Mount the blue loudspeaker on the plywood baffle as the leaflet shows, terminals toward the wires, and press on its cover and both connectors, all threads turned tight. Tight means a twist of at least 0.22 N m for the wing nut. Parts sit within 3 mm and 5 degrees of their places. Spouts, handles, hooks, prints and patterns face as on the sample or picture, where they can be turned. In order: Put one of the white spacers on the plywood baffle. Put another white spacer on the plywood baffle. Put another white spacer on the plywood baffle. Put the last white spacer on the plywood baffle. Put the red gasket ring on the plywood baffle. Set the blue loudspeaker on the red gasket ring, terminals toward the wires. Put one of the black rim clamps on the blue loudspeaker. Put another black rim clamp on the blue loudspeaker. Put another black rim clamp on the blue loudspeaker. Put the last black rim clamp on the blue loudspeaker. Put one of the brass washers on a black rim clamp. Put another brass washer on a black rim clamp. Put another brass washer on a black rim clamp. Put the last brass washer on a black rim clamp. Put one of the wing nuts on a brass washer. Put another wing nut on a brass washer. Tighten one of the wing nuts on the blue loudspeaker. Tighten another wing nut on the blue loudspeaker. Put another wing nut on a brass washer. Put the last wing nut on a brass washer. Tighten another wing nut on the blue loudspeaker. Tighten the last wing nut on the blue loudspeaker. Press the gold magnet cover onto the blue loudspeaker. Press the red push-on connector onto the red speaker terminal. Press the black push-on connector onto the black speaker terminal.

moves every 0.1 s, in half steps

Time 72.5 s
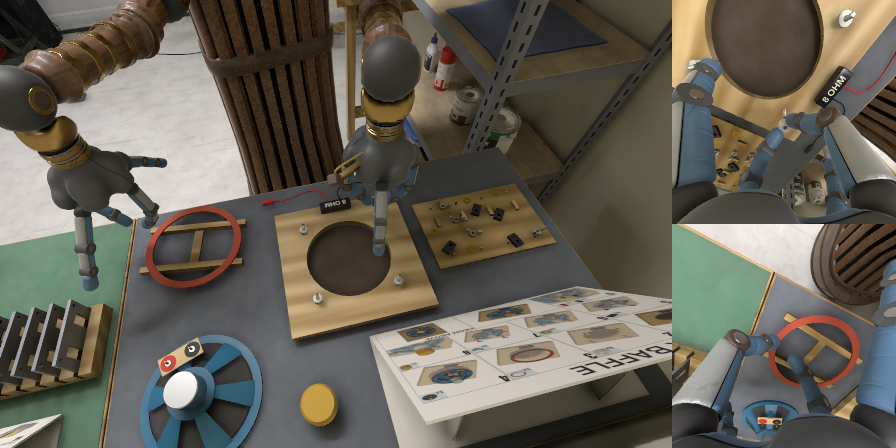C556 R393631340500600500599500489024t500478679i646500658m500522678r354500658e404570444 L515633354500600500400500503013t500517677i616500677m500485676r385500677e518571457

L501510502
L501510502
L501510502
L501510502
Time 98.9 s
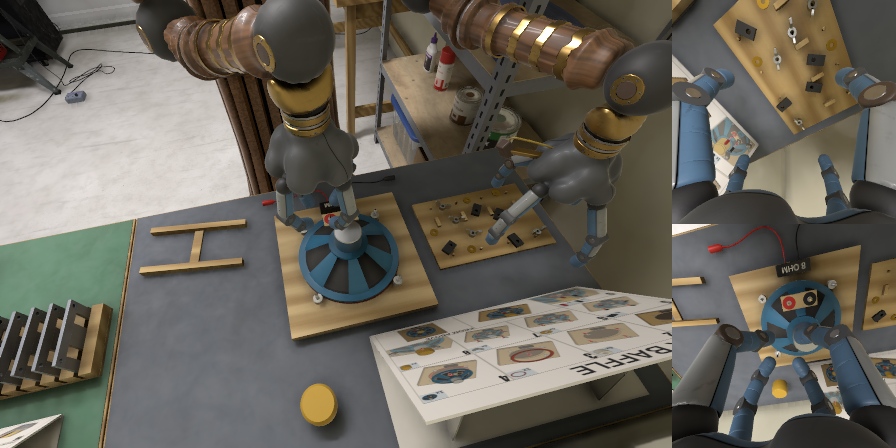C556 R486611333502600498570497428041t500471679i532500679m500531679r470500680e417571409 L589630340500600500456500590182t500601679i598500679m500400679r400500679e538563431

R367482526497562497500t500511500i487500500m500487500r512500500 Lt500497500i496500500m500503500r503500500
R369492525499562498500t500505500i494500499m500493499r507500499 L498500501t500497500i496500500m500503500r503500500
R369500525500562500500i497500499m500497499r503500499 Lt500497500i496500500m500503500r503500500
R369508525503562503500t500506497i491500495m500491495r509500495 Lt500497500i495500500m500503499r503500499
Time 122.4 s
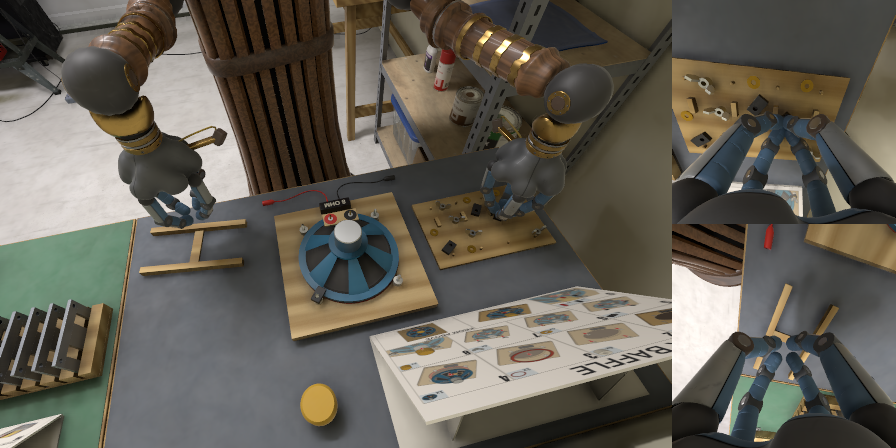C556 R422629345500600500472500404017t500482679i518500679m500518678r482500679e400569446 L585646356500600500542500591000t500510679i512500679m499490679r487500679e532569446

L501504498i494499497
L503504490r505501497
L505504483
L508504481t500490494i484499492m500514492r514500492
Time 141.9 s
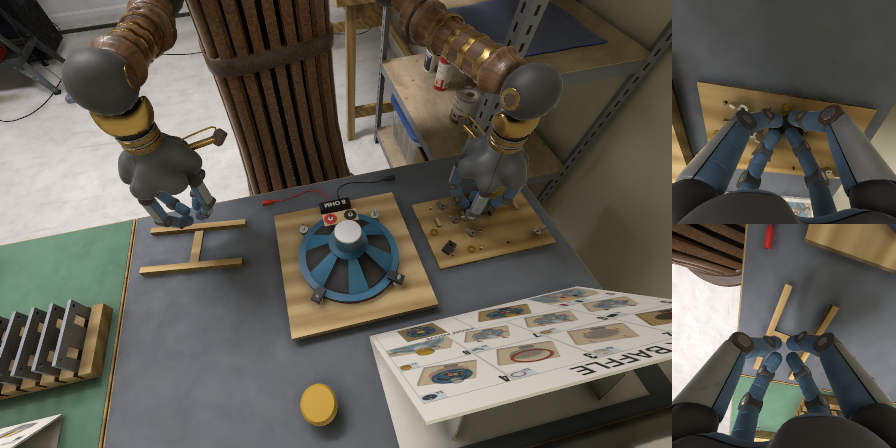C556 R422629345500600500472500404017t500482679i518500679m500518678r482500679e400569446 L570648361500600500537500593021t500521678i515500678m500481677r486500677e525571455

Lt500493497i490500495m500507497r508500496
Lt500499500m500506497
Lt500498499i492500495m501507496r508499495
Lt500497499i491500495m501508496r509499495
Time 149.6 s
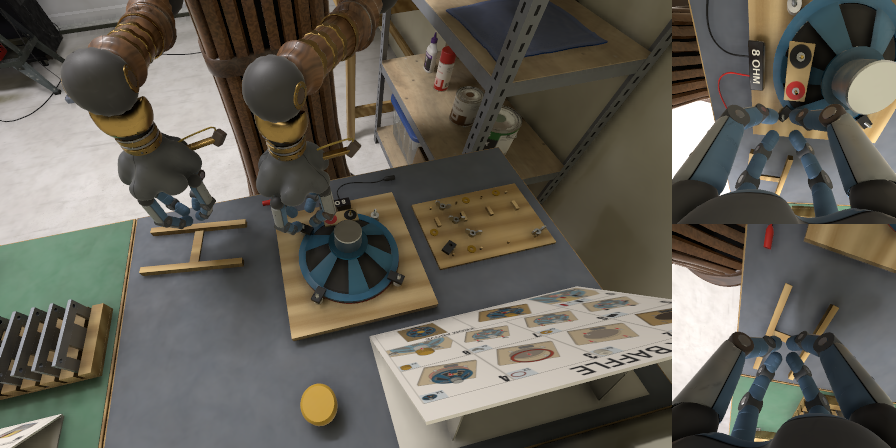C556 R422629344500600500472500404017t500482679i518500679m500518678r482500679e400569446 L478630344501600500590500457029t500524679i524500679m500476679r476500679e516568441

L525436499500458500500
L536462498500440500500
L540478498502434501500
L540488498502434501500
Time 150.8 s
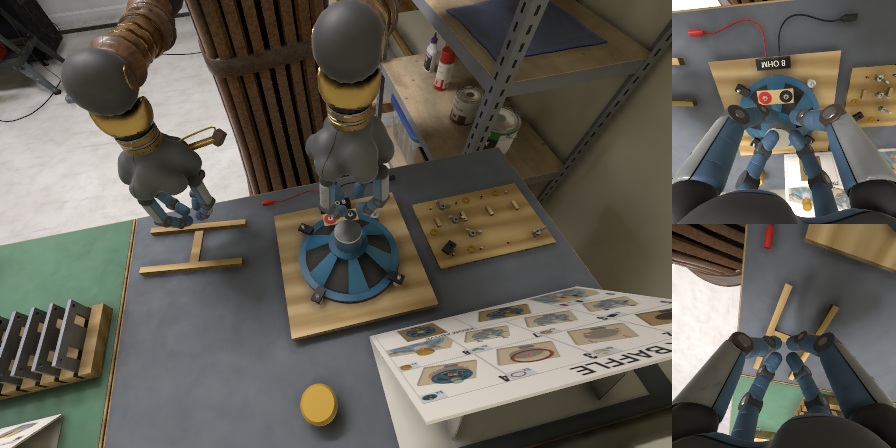C556 R422629344500600500472500404017t500482679i518500679m500518678r482500679e400569446 L502617341500600501553500585029t500524679i524500679m500476679r476500679e518569442

L540494498498434499500
L540496498500434500500
L540496498500434500500
L540496498500434500500
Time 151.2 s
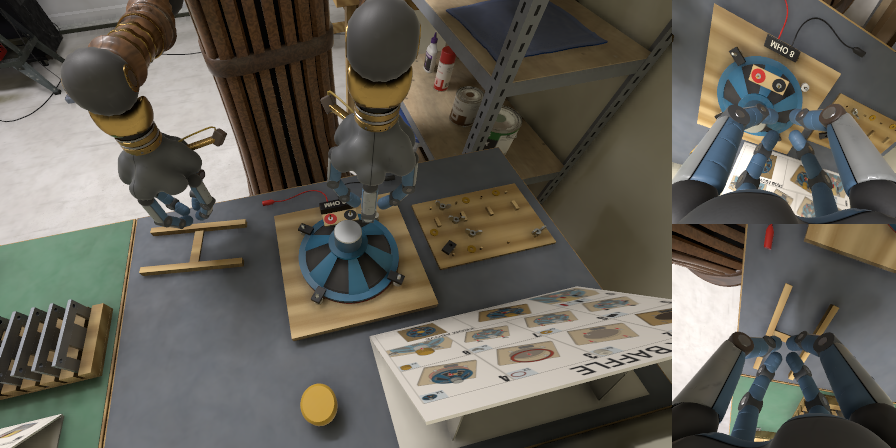C556 R422629344500600500472500404017t500482679i518500679m500518678r482500679e400569446 L511616340499600500504500600029t500524679i524500679m500476679r476500679e519569441

L538498499500434500500
L539500497501434498500
L540500498501434498500
L540500498498434499500
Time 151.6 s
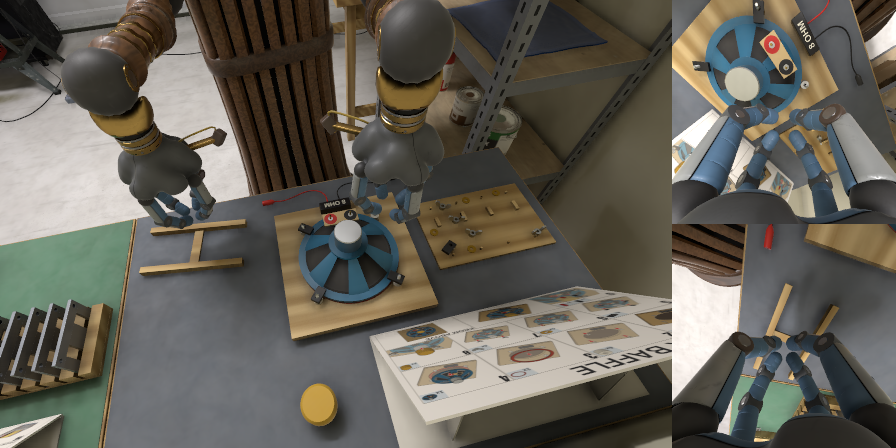C556 R422629344500600500472500404017t500482679i518500679m500518678r482500679e400569446 L520616339500600501454499589029t500524679i524500679m500476679r476500679e520568440

L540502498498434499500
L540502500500434500500
L539502497500436500500
L539504497500436500500
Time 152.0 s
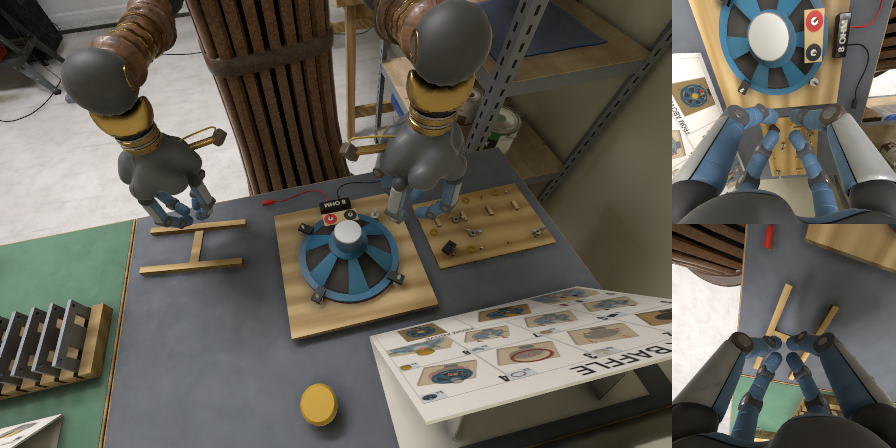C556 R422629345500600500472500404017t500482679i518500679m500518678r482500679e400569446 L529617338499600500416499555029t500524679i524500679m500476679r476500679e521568440

L539506497498434499500
L539506497498434499500
L540506500501434498500
L540506500501434498500
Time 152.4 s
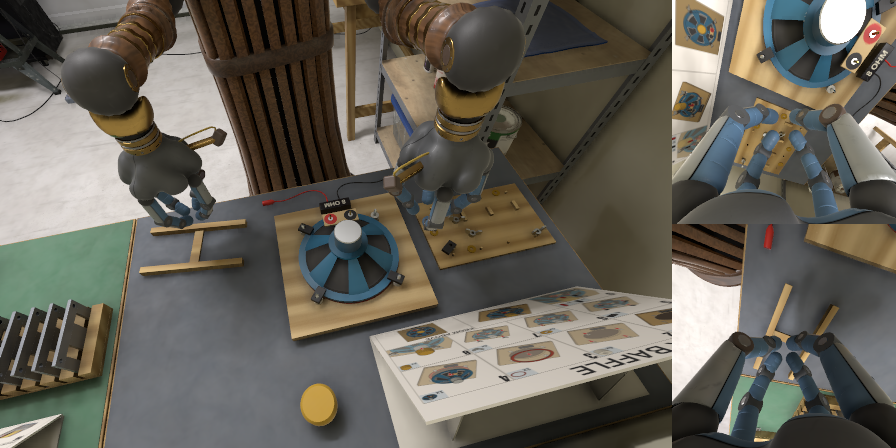C556 R422629345500600500472500404017t500482679i518500679m500518678r482500679e400569446 L538619337500600500400500506029t500524679i524500679m500476679r476500679e522568438

L539506497498434499500
L539508497498434499500
L539512497500434500500
L539514497500436500500
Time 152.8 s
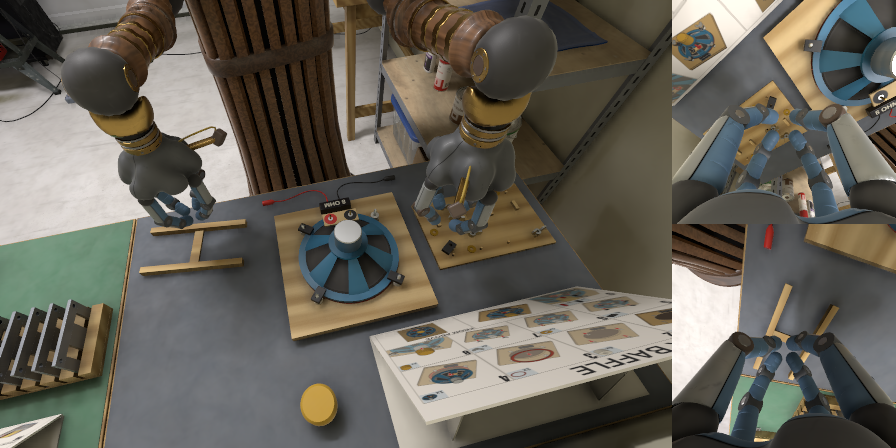C556 R422629345500600500472500404017t500482679i518500679m500518678r482500679e400569446 L547621336499600500410500456029t500524679i524500679m500476679r476500679e523567436

L536520498500442500500
L529526500499452498500
L516526501499470498500
L506522502498486499500
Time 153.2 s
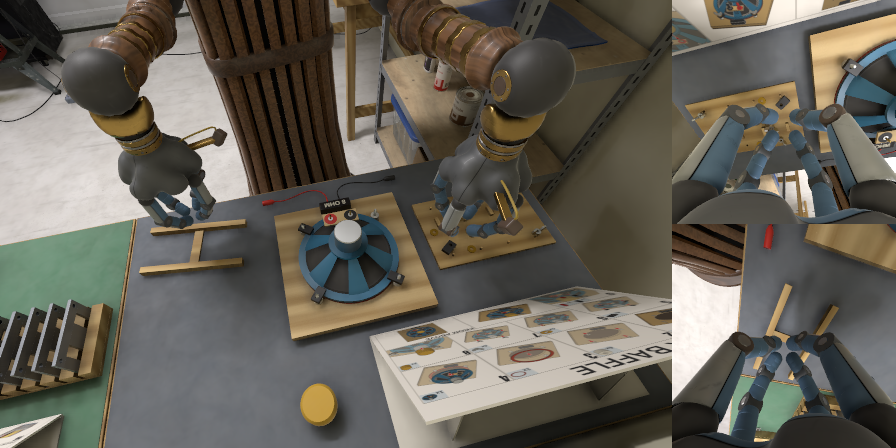C556 R422629344500600500472500404017t500482679i518500679m500518678r482500679e400569446 L553627335500600500432500427029t500524679i524500679m500476679r476500679e523567435

L503516503500494500500
L503510503500496500500
hold
hold
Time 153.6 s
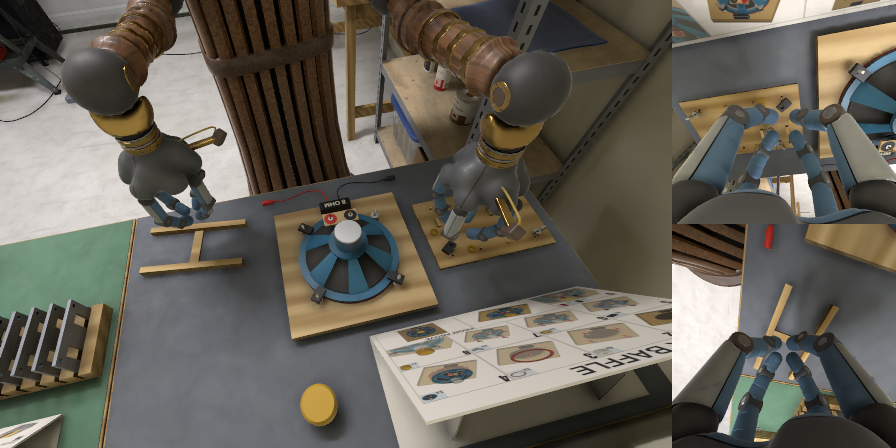C556 R422629345500600500472500404017t500482679i518500679m500518678r482500679e400569446 L554629335500600500435500424029t500524679i524500679m500476679r476500679e524567435

L499498502
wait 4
L499516502
L501534502500502500500
L501548504
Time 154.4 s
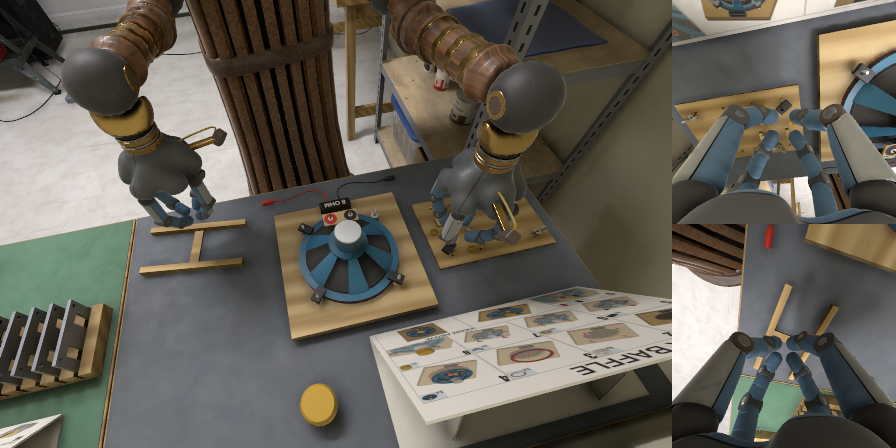C556 R422629345500600500472500404017t500482679i518500679m500518678r482500679e400569446 L554633335500600500434500425029t500524679i524500679m500476679r476500679e524567435

L501554504498502499500
L501550502
L499538502
L499530502
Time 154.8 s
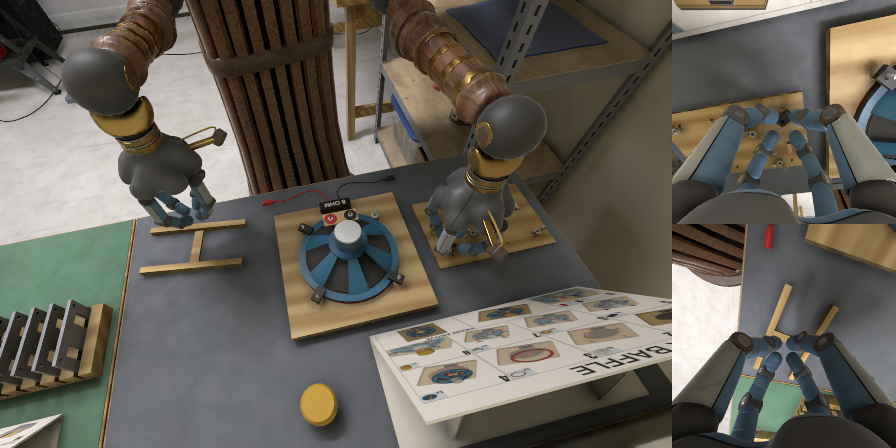C556 R422629344500600500472500404017t500482679i518500679m500518678r482500679e400569446 L554644336500600500434500425029t500524679i524500679m500476679r476500679e524567435

L499526502
L499514502
hold
hold
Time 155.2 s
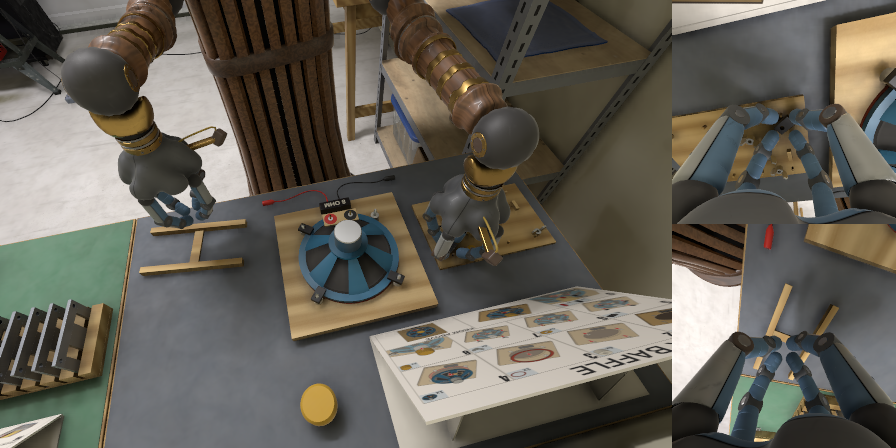C556 R422629344500600500472500404017t500482679i518500679m500518678r482500679e400569446 L554648335500600500434500425029t500524679i524500679m500476679r476500679e524567435

Lt500494500i495500500m500505500r505500500
hold
Lt500494500i495500500m500505500r505500500
Lt500500499i495500500m500500499r505500500
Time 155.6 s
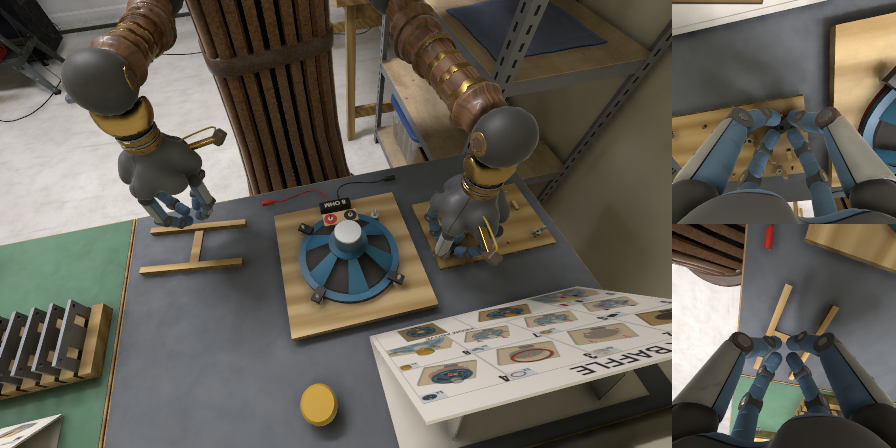C556 R422629345500600500472500404017t500482679i518500679m500518678r482500679e400569446 L554648335500600499434500425025t500521680i520500679m500477680r481500679e524567435

Li495500500r505500500
Li495500500r505500500
Li494500499r501500499
Lt500498499i498501499m500502499r502500499
Lt500494497i492501495m500508496r509500495
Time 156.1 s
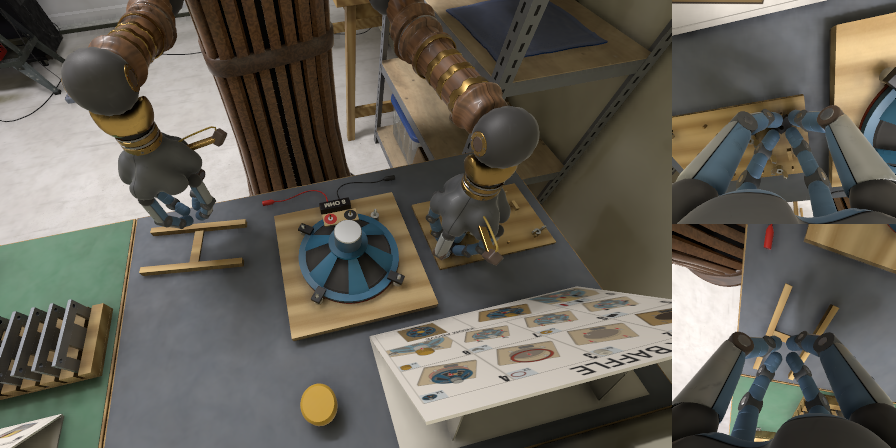C556 R422629345500600500472500404017t500482679i518500679m500518678r482500679e400569446 L554648335500600499434500425026t500522679i516499680m500477679r483500679e524567435

Lm500509496
Lm500507497
hold
Lt500498499i495500497m500504498r505500497
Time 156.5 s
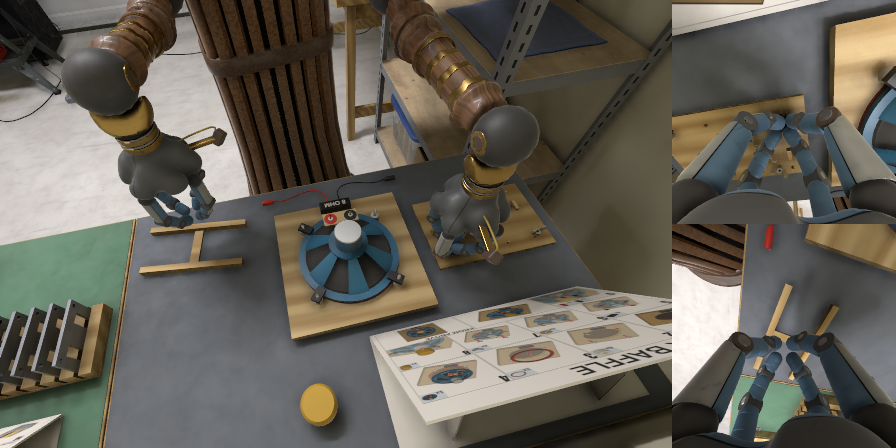C556 R422629345500600500472500404017t500482679i518500679m500518678r482500679e400569446 L554648335500600499434500425015t500517676i512500677m500482676r489500677e524567435

Lt500497499i494500497m500505498r506500497
Lt500497499i493499496m500507497r507500496
Lt500497499i492499496r508500496
Li490499495m500508496r509500495
Lt500496498i489499494m500510495r510500494
Lt500495497i488499493m500511494r512500493
L499494504t500494497i487499492m500512493r513500492
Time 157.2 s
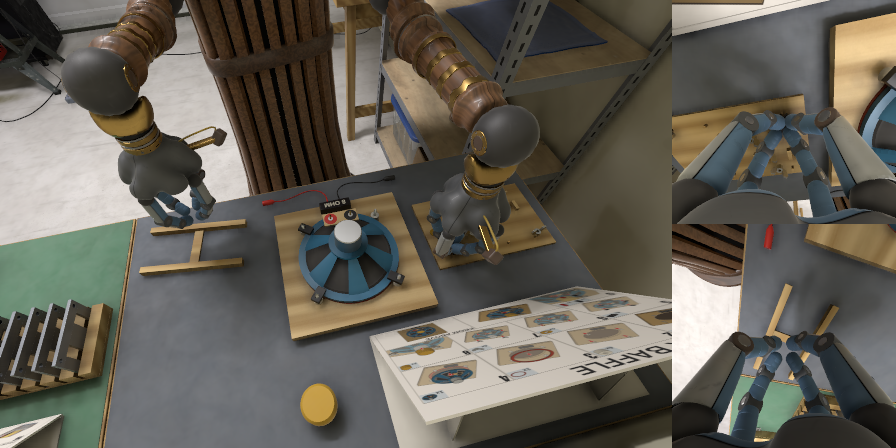C556 R422629345500600500472500404017t500482679i518500679m500518678r482500679e400569446 L554648335500600499434500425013t500515676i512501677m500483677r489500677e524567435

L496478505
L485462508500498500500t500496498i490499494m500509495r510500494
L463458518500492500500t500498498i492499495m500507496r508499495
L441456528500488500500t500497498i491499495r509499495
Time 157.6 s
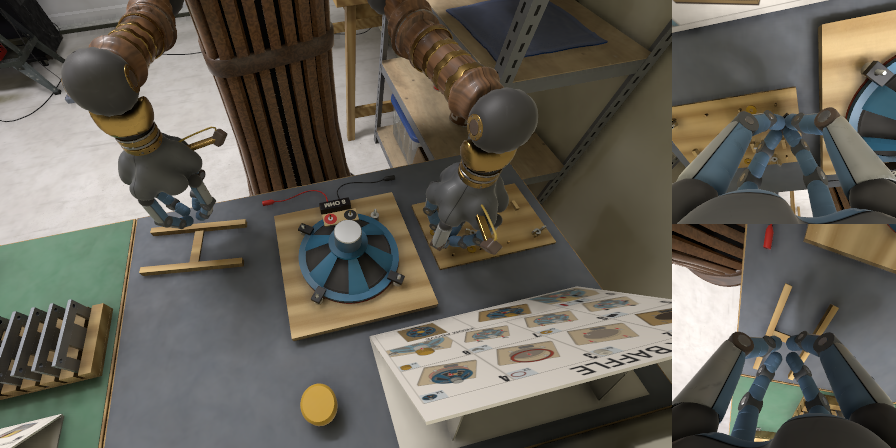C556 R422629344500600500472500404017t500482679i518500679m500518678r482500679e400569446 L550641337500600499436499423013t500515676i512501677m500483676r489501677e522568439

L420456536502484501500t500496497i490499494m500509495r510499494
L406460541502480501500t500494497i488499493m500511494r512499493
L403464544500480500500i487499492r513499492
L408470543500482500500
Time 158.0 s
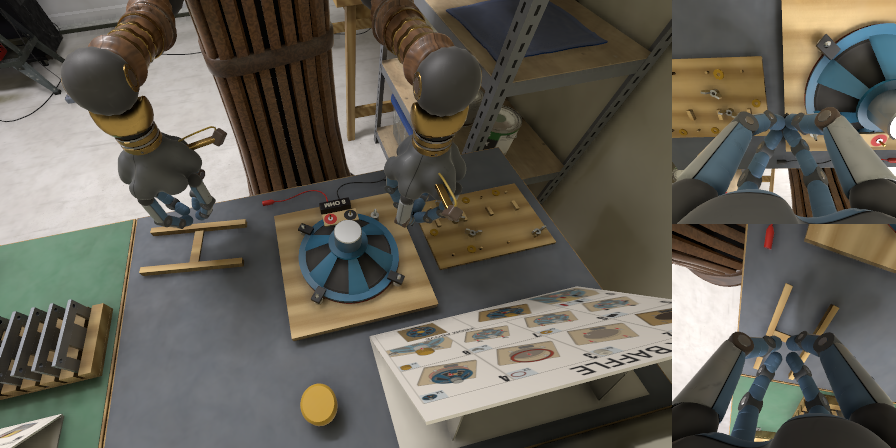C556 R422629345500600500472500404017t500482679i518500679m500518678r482500679e400569446 L530632346501600499447500415013t500515676i511501677m500483676r489501677e519570450

L418478538501484502500
L437486529501486502500
L461494518502492501500
L478500510502496501500
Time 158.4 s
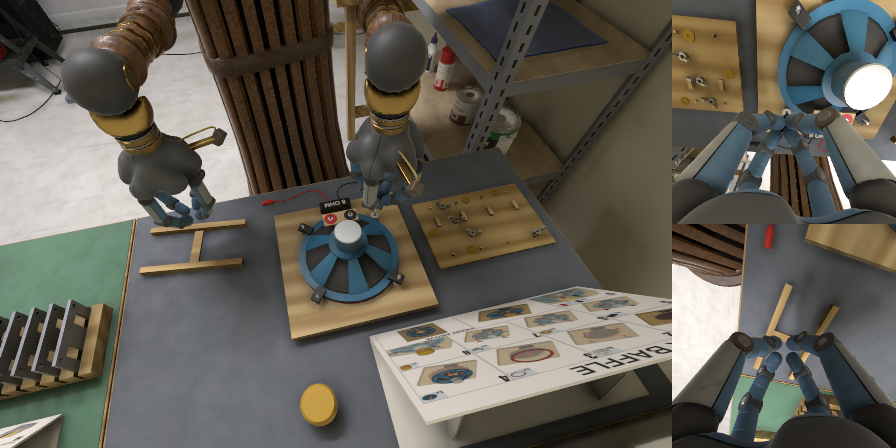C556 R422629345500600500472500404017t500482679i518500679m500518678r482500679e400569446 L516629352501600499455500410013t500515676i511501677m500483676r489501677e518571456

L488500507t500496498i490499494m500509495r510499494
Lt500498498i492499495m500507496r508499495
L499498504
hold
Lt500497499
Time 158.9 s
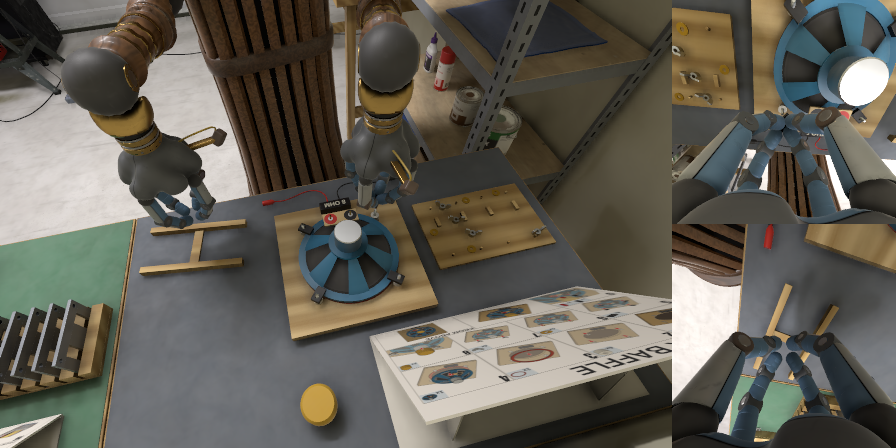C556 R422629344500600500472500404017t500482679i518500679m500518678r482500679e400569446 L515629353500600500456500410013t500516676i512501677m500483676r489501677e518571456

hold
hold
hold
hold
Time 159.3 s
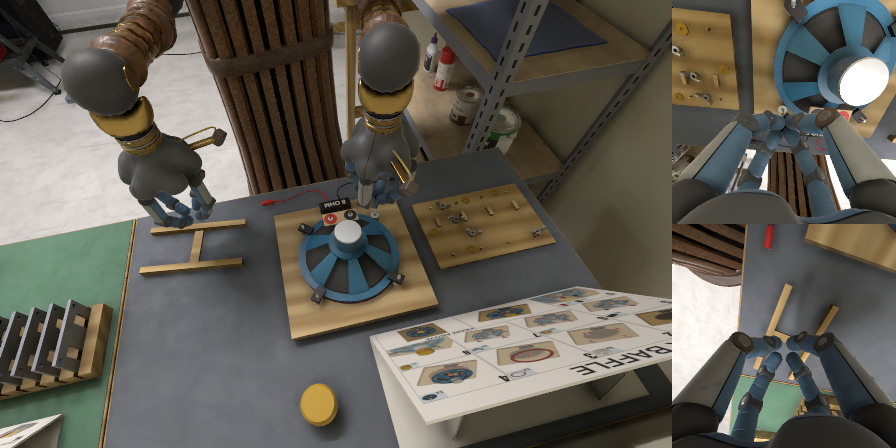C556 R422629344500600500472500404017t500482679i518500679m500518678r482500679e400569446 L515629353500600500456500410013t500516676i512500677m500483676r489500677e518571456

L499502502
L499506502
L499508502500502500500
L501510502
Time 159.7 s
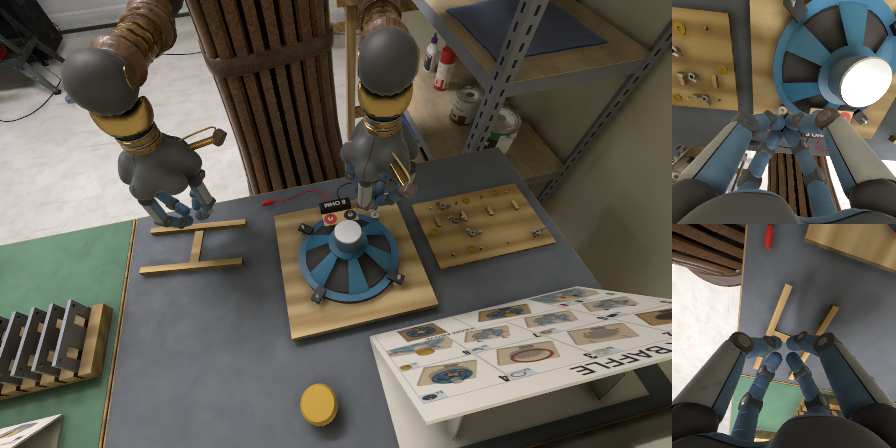C556 R422629344500600500472500404017t500482679i518500679m500518678r482500679e400569446 L514630353500600500456500410013t500516676i512500677m500483676r489500677e517571456

L501510502500502500500
L501510502500504500500
L501510502
L501510502498502501500
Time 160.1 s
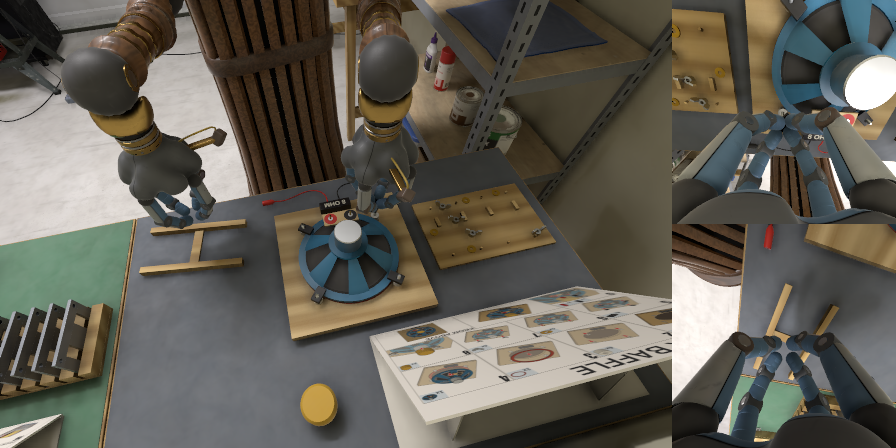C556 R422629344500600500472500404017t500482679i518500679m500518678r482500679e400569446 L515633353500600500454501411013t500516676i512500677m500483676r489500677e518571456

L499510502498502501500
L499510502500502500500
L499508502500502500500
L499508502
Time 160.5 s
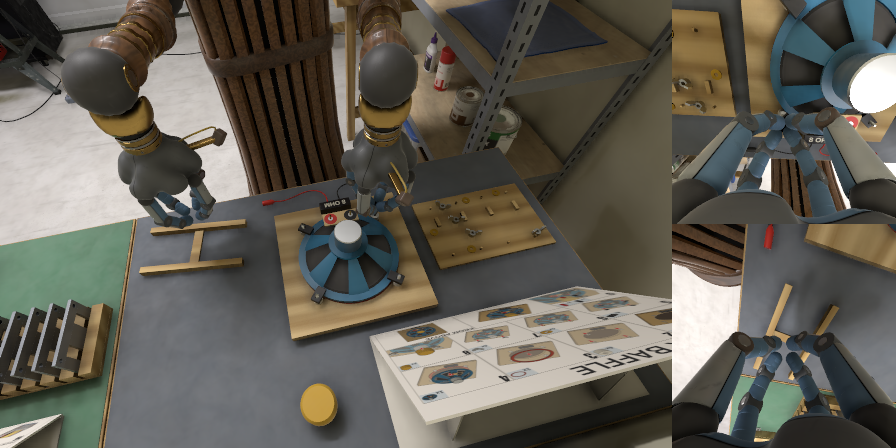C556 R422629345500600500472500404017t500482679i518500679m500518678r482500679e400569446 L515635353500600500452500412013t500516676i512500677m500483676r489500677e518571457

L501510502
L501510502
L501510502
L499510502
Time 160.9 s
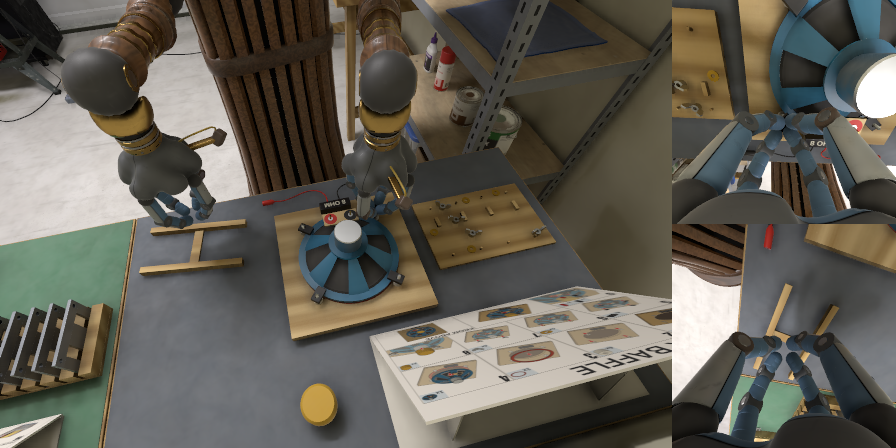C556 R422629344500600500472500404017t500482679i518500679m500518678r482500679e400569446 L515638353500600500452500412013t500516676i512500677m500483676r489500677e518571457

L499510502
L499510502
L501510502
L501508502
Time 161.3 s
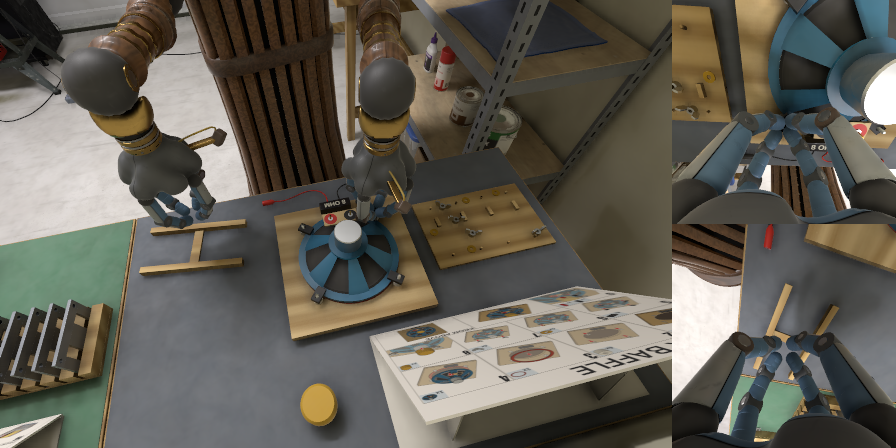C556 R422629344500600500472500404017t500482679i518500679m500518678r482500679e400569446 L515640353500600500452500412013t500516676i512500677m500483676r489500677e518571457

L499506502
L499502502
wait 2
Li493500496m500506497r507500496
Lt500500499i498500498m500503499r502500498
